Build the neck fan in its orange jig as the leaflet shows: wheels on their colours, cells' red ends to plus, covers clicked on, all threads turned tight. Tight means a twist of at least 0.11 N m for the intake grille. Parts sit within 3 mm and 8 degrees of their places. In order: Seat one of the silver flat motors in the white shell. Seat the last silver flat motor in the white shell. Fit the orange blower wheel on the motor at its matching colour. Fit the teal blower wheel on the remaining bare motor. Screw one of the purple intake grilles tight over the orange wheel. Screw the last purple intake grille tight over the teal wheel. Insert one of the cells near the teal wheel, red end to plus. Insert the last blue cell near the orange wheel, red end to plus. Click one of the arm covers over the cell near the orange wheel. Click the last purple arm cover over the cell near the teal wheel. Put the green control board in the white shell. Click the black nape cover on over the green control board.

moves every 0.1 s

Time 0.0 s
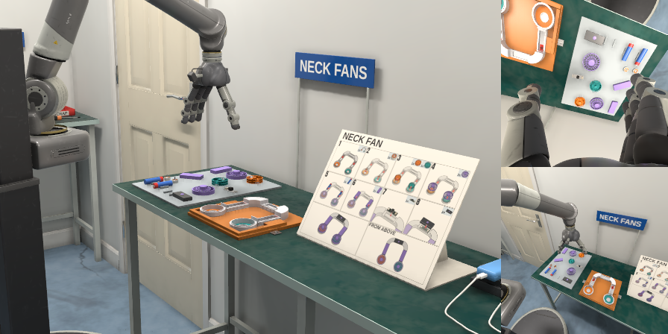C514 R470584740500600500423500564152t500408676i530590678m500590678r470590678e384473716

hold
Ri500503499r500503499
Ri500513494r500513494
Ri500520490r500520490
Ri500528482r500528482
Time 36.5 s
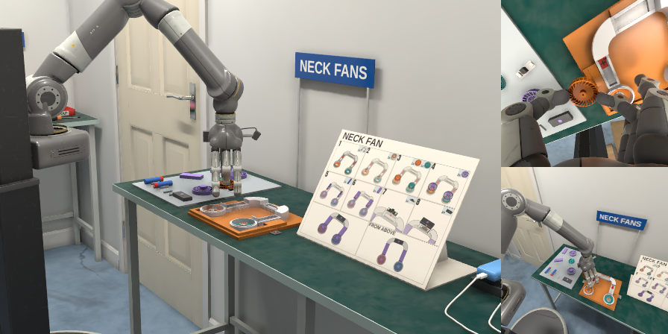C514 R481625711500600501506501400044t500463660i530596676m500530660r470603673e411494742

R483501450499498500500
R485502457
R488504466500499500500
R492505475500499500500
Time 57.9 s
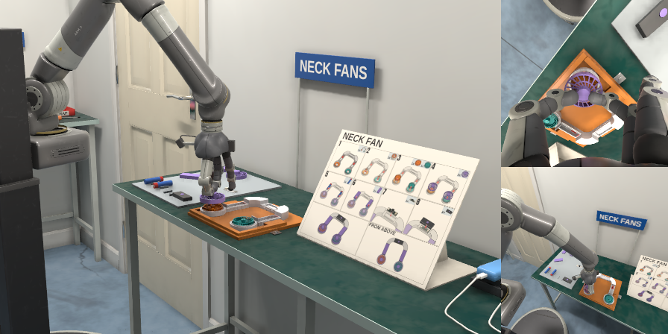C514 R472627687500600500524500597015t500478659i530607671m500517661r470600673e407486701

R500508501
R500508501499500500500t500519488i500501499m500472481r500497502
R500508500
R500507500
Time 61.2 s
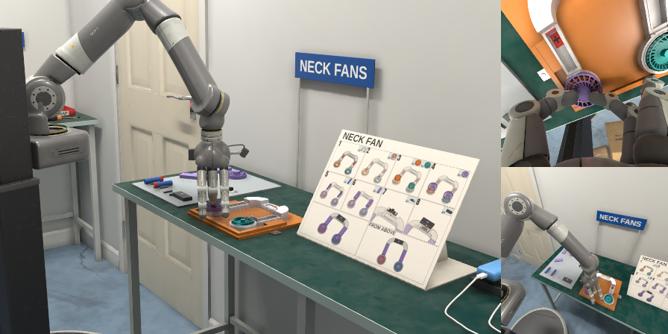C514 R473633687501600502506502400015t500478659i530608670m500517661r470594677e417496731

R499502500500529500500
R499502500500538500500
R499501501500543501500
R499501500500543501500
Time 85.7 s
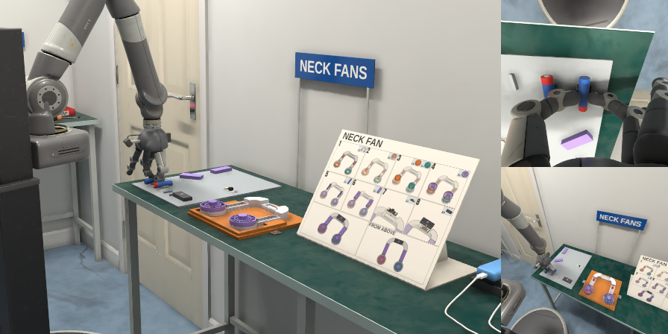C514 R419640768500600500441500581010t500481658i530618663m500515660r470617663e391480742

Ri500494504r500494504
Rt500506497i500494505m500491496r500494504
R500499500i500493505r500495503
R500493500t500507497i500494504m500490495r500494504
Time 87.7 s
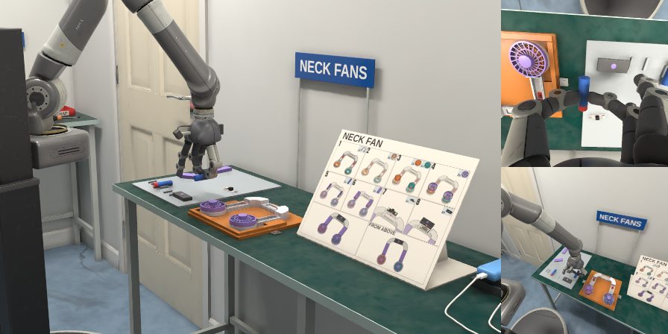C514 R467623715499600500442499581010t500482659i530595676m500515660r470595676e400480716

R540500456
R540500456
R540500456
R541500456
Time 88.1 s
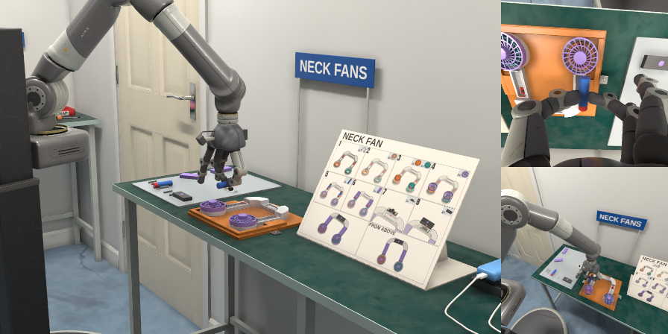C514 R482623698499600500442499581010t500482659i530595676m500515660r470595676e411488707

R540500456
R539500457
R537501459500501499500
R532504465
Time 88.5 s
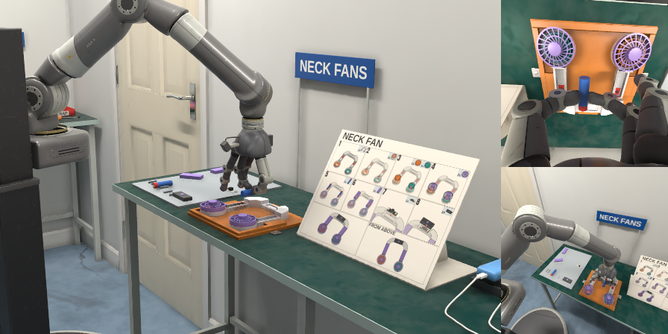C514 R502624677499600501442499582010t500482659i530595676m500515660r470595676e421499698

R525507472
R518508480
R513507486
R508506493
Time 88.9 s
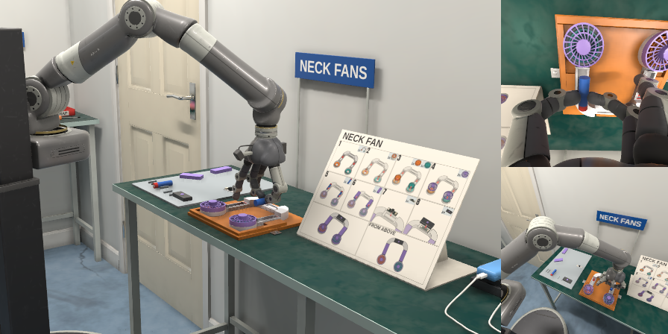C514 R509627669499600501442499582010t500482659i530595676m500515660r470595676e427508693

R503504498
hold
hold
R500500500
R500500500
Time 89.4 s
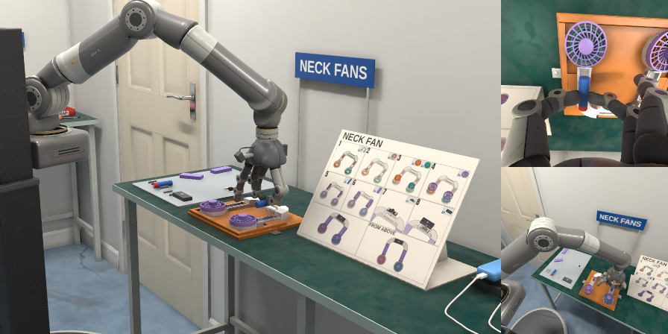C514 R510628668500600500442500582010t500482659i530595676m500515660r470595676e428509692

R500503500
R500508500e504504504
R499512500e505506503
R499515500
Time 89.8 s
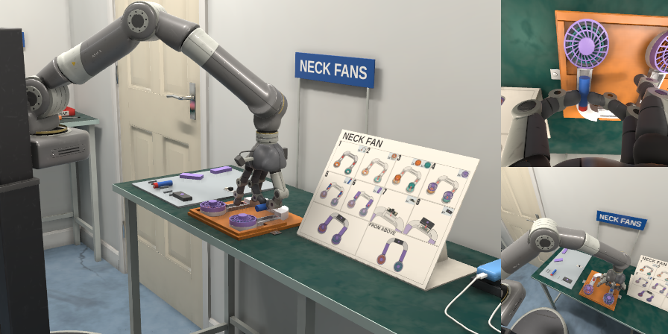C514 R510631668500600500442500582010t500482659i530595676m500515660r470595676e429511693

R499515499
R500512500
R500508501
R500506500
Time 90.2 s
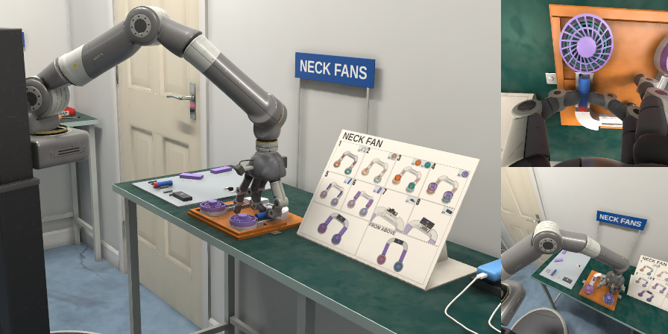C514 R510637668500600500442500582010t500482659i530595676m500515660r470595676e431514693

R500504500
R500503500
hold
hold
R500502500499501500500t500507496m500488494
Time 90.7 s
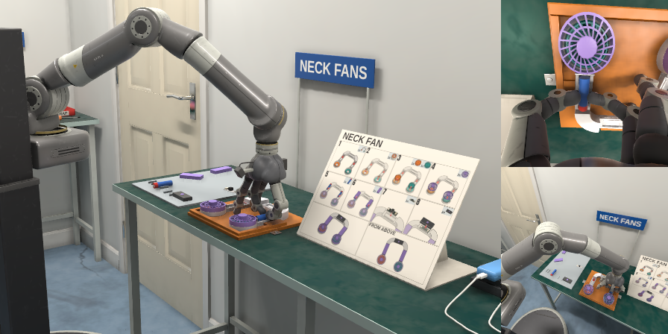C514 R510638668500600500442500582010t500482659i530595676m500515660r470595676e431514692

Rt500502499m500496498
R500501500t500499500m500501500
Rt500498500m500502500
Rt500497500m500503500
hold
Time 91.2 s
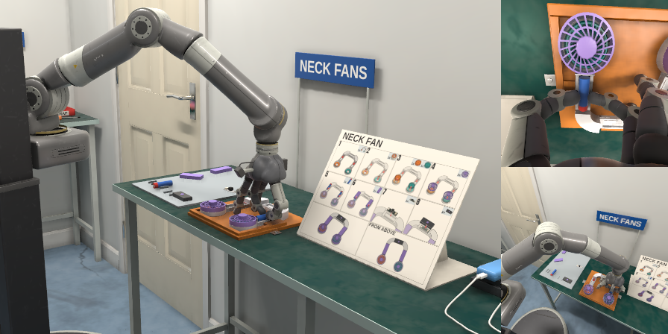C514 R510638668499600500443500582012t500480659i530595676m500516660r470595676e431515693

Rt500499500
R500499500
R500496500
R500494500
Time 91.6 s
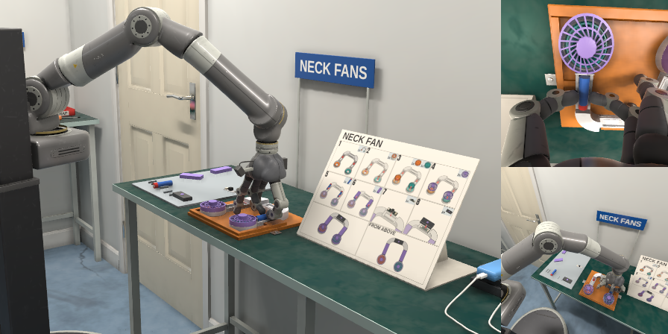C514 R510637668500600500443500582015t500479659i530595676m500517660r470595676e431514693

R500493500t500506499i500530481m500495499r500529481
R500495500
R500497500m500495500
Rt500504500m500495500
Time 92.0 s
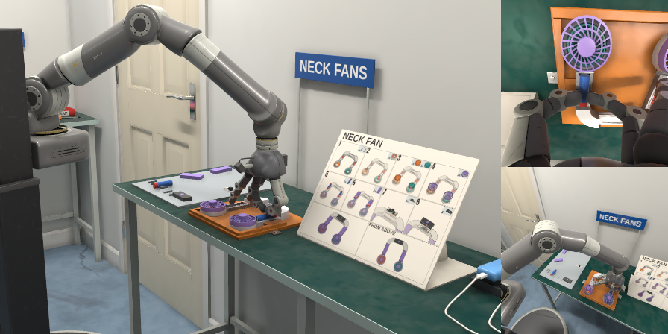C514 R510635668500600500443500582005t500484658i530623658m500513660r470623658e430513693

Rt500503500m500495500
R500501500t500503500m500495500
R500503500t500504500m500496500
R500505501t500504500
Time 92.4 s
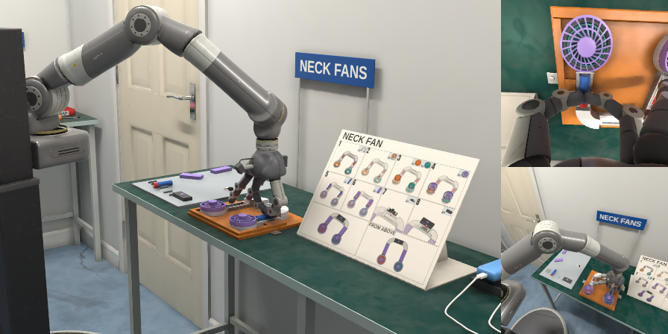C514 R510636668500600500443500582000t500487658i530624657m500508660r470624657e430513693

R499505500t500502500m500499500
R499507500t500502498i500498502m500494497r500498502
R499509500t500506496i500493506m500489494r500494505
R499509501t500508495m500485492r500493506
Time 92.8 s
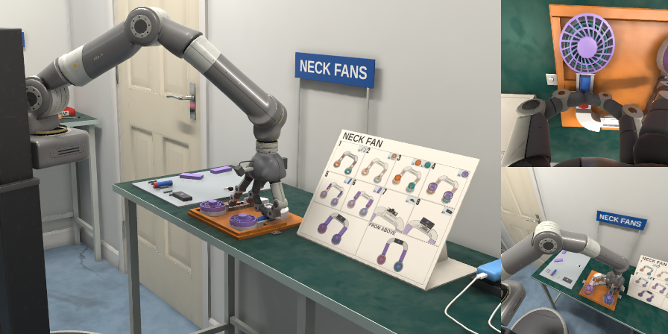C514 R510637668500600499443501582000t500488657i530623659m500507659r470622659e431514693

R499507501i500492506m500487493r500492506
R499508501i500492506r500492506
Ri500492506r500492506
R499508501i500492505r500492505
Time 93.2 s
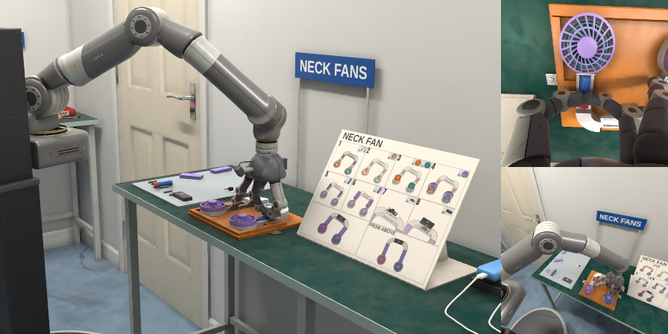C514 R510637668501600499443501582000t500489656i530612667m500506658r470612667e431514693

Ri500492505r500492505
Ri500492505r500492505
Ri500492505r500492505
R499507501t500507497i500493504r500493504
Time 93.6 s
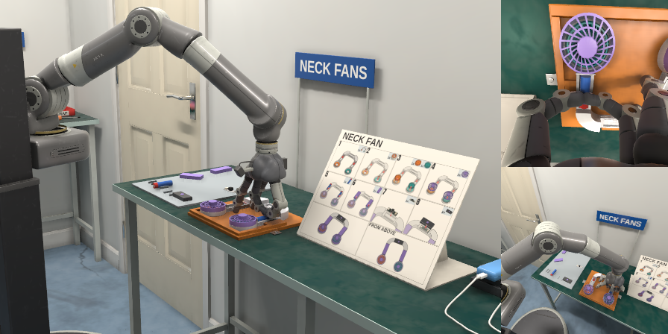C514 R510637668501600499443501582000t500489656i530602673m500506658r470602673e431514693

R499501501t500503499i500502499m500493497r500502499
R499493501t500499500i500514491m500501500r500515490
R499481501t500489502i500516490m500514502r500519488
R498471502t500489502i500516489m500514501r500517488
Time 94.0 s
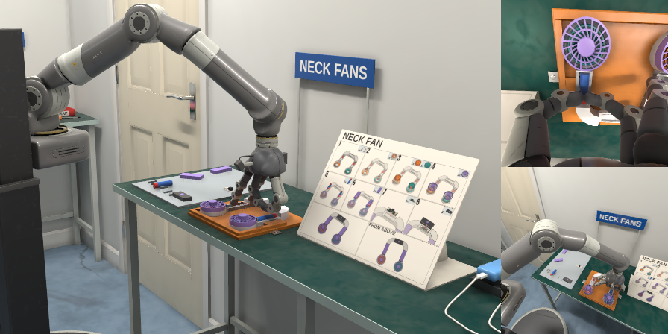C514 R510634668500600500443500582000t500486657i530612667m500509659r470613666e430512693

R494471507t500491501i500513490m500512501r500512490
R488477513t500495500r500506495
R478486523
R470494532500499500500i500502498
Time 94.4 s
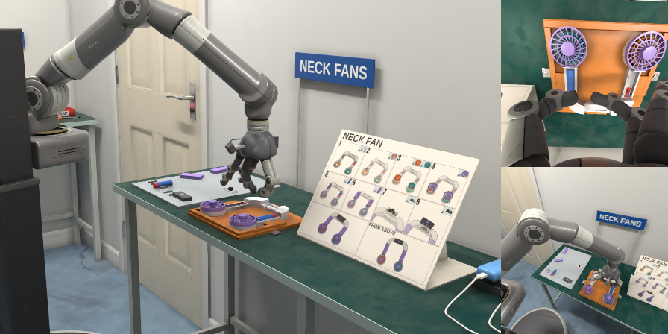C514 R502623676500600500443501582020t500477657i530624658m500521660r470622659e423502697

R464498540
R460500542
R459500543i500502498r500502498
R459500544501499501500i500503497
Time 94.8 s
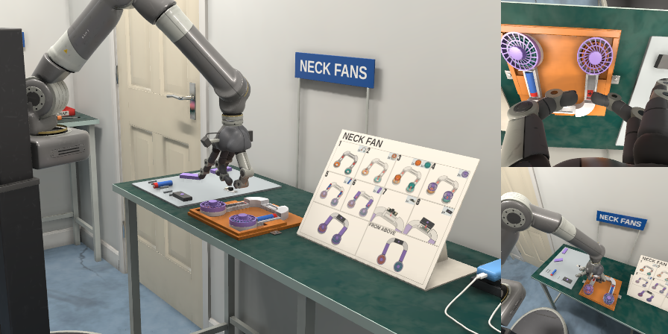C514 R485623695501600499442501582021t500477658i530622659m500521660r470623658e412490705

R459500544
R459500543
R459500544
R459500544
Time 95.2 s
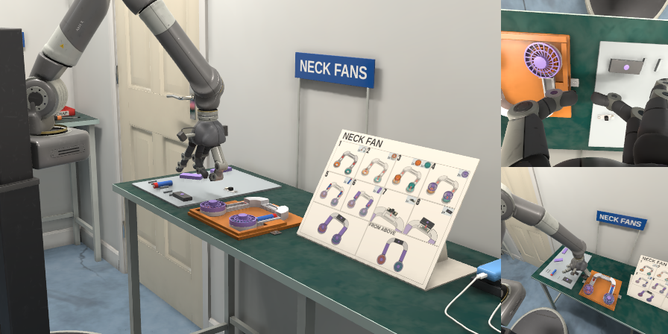C514 R466623714501600500442501581021t500477658i530622659m500521660r470623659e401481713

R460500543
R460500543500499501500
R459500544
R459500544
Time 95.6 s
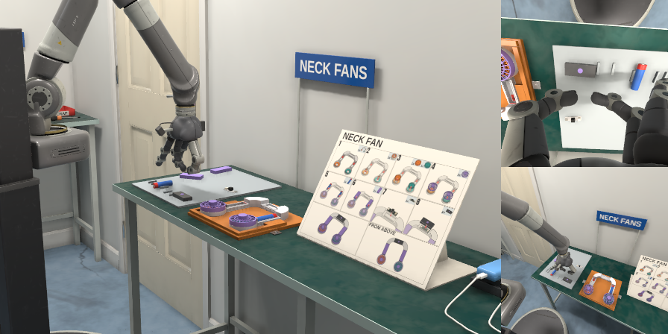C514 R448623734501600499441501581021t500477658i530622659m500521660r470623659e391476721

R461501542
R463503539
R469507533501499500500
R475511527
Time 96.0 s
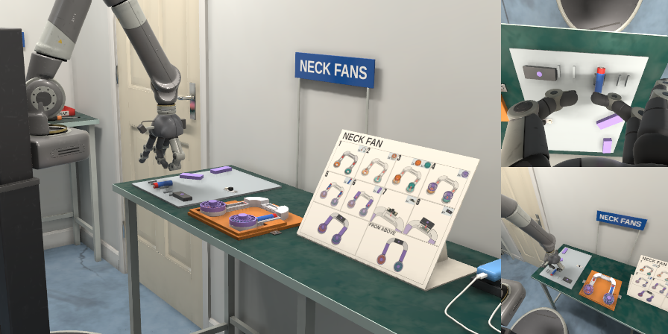C514 R433626750501600500441501580021t500477658i530622659m500521660r470623659e384473727

R481513520
R487513514e505504513
R493511508
R497507503
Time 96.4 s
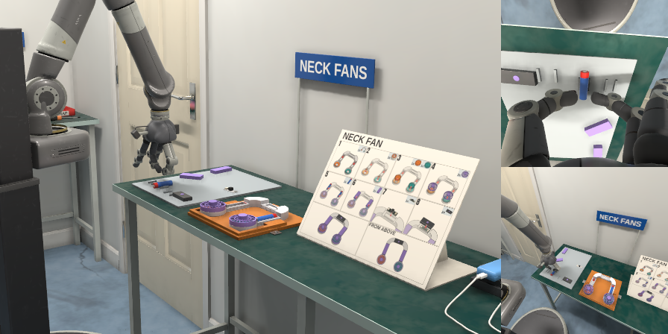C514 R428631755501600500441501580021t500477658i530622659m500521660r470623659e386475732

R499503500
R500501500
hold
hold
R501505500
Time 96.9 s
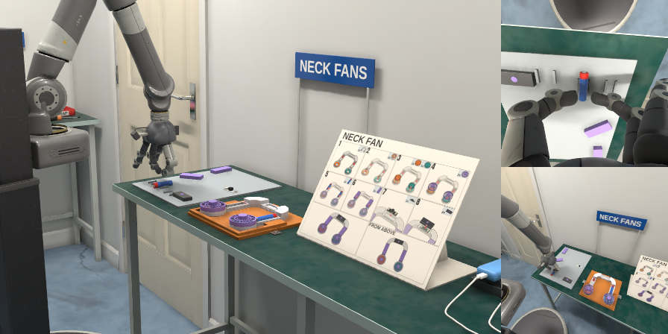C514 R428631755500600500440500580021t500477658i530622659m500521660r470623659e386475732

R501510500500500501500
R501513500
R501514500
R500512500
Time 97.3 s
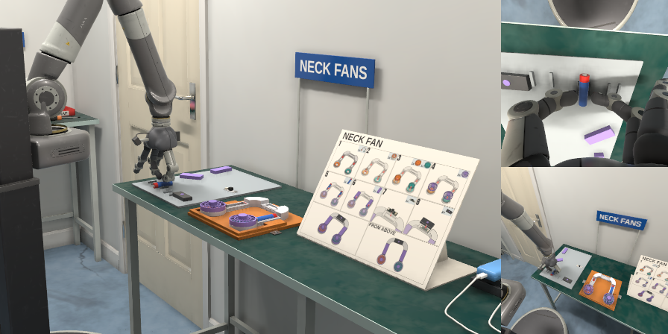C514 R428637756500600500441500580021t500477658i530622659m500521660r470623659e392478735

R499509500
R500505500
R500503500
hold
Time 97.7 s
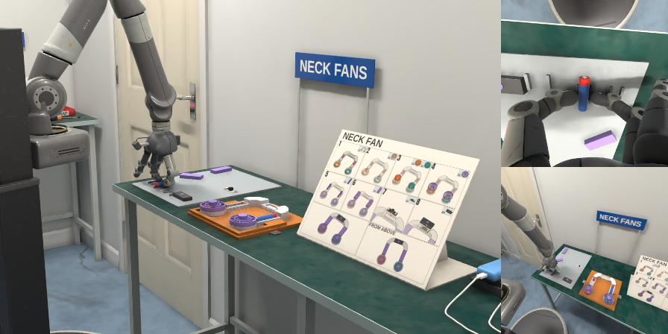C514 R428640756500600500440500580021t500477658i530622659m500521660r470623659e394480736

hold
Rt500504500i500502498m500496500r500502498
Rt500505500m500495500
hold
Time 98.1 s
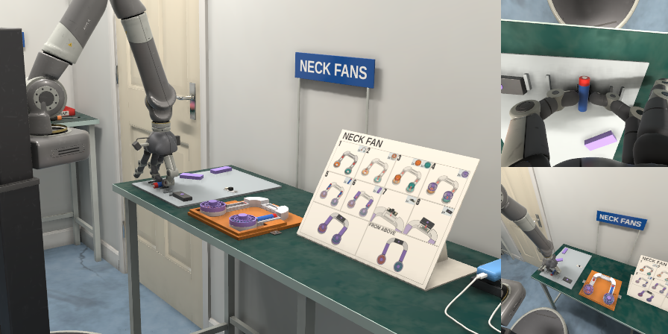C514 R428640756500600500440500580014t500480658i530621660m500518660r470622659e394480736

Rt500504500i500503497m500495500
Rt500498500m500495500
Rt500498500m500495500
Rt500501499m500498499
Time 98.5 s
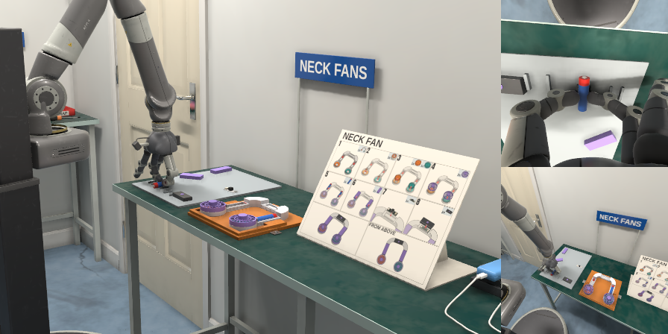C514 R428640756500600500440500580011t500480658i530621661m500514660r470622660e394480736

Rt500503498i500502499m500496497r500500499
Rt500505498i500500499m500496497r500499501
Ri500499501m500495498r500498501
Ri500495504m500494497r500499501
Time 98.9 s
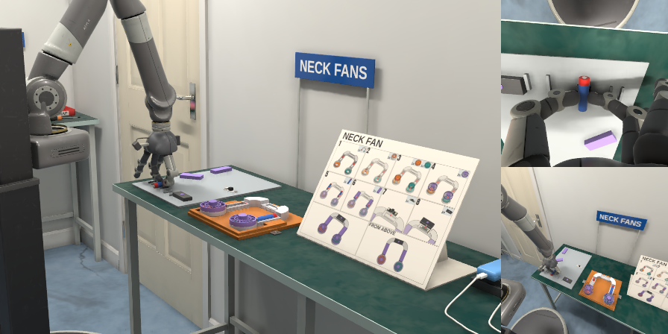C514 R428640756500600500441500580010t500481658i530621660m500514660r470619662e394480736

Rt500505498i500492506m500493497r500498501
Ri500494504m500492496r500494504
R500499500t500506498i500495504m500491496r500495504
R500493500t500506497i500493504m500490495r500493505
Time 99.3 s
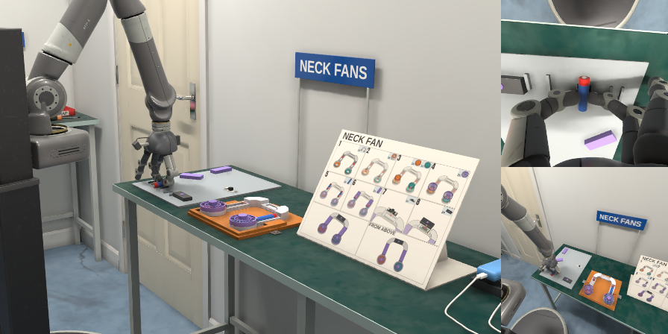C514 R428639756500600500441500580010t500481658i530614666m500514660r470614665e394480736

R500485500t500507497i500493505r500493505
R499477500t500508496i500495503m500489494r500496503
R500471499500501500500i500494503m500488494r500496502
R504472496500505500500
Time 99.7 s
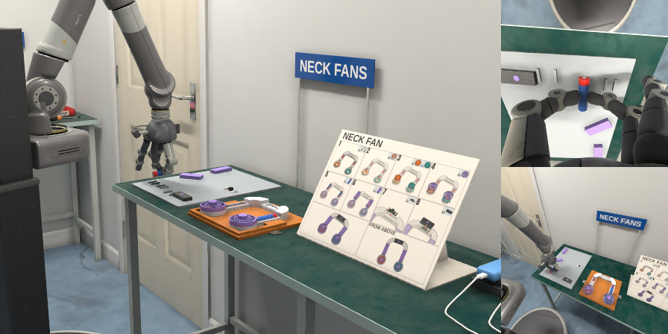C514 R428628755500600500442500581010t500481658i530605671m500514660r470608670e386475731

R508477493500511500500t500509495i500494503m500486493r500497502
R514486488499520500500i500495503m500486492r500494503
R519495483499528500500t500510494i500495503m500485491r500493504
R522499479500533500500i500495503r500495503
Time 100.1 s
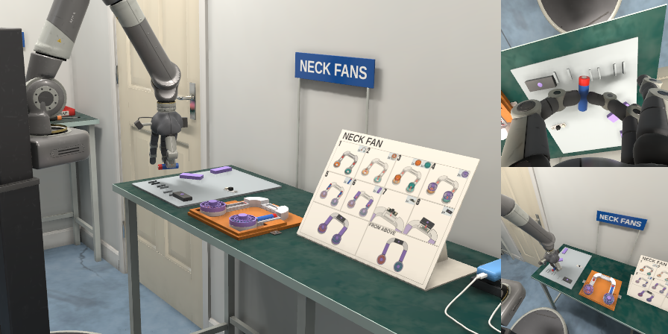C514 R435623749500600500473500596010t500481658i530599674m500514660r470602673e382473728

R524500477500535500500i500496502r500494503
R524500477500536500500
R525500477500537500500
R525500477500537500500i500498500m500485492r500497501
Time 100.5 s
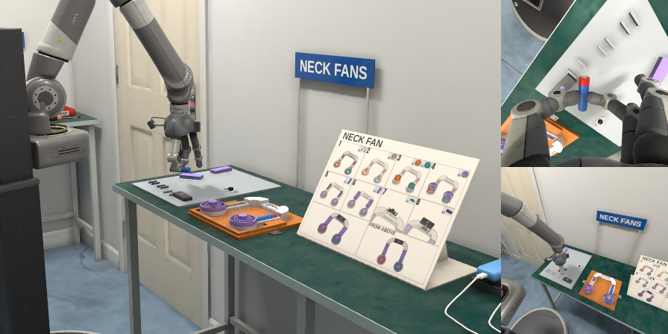C514 R446623739500600500530500595010t500481658i530596676m500514660r470597675e387475728

R524500477500536500500
R524500476499536500500
R525500476499537500500
R525500477500537499500
